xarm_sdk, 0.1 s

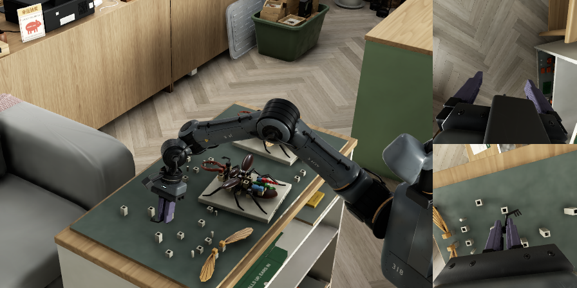R 451 -650 928, 22 9 -97, 36 -93 -1, 13. L 463 -36 707, 0 0 -100, 0 -100 0, 94. Base. Camera 1135 634 2110, -47 -70 -54, -84 55 2
right.set_servo_cartesian([451.3, -650.0, 928.4, -179.6, -13.8, 21.1])
right.set_gripper_position(114)
left.set_servo_cartesian([463.1, -36.2, 707.2, 180.0, 0.0, 0.0])
left.set_gripper_position(850)
base.move(0.0, 0.0, 0.0)

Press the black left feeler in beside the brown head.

right.set_servo_cartesian([397.6, -667.3, 938.4, -178.6, -14.0, 22.9])
right.set_gripper_position(4)
left.set_servo_cartesian([461.8, -36.8, 706.7, 180.0, 0.0, 0.0])
base.move(-0.1, 0.0, 0.0)
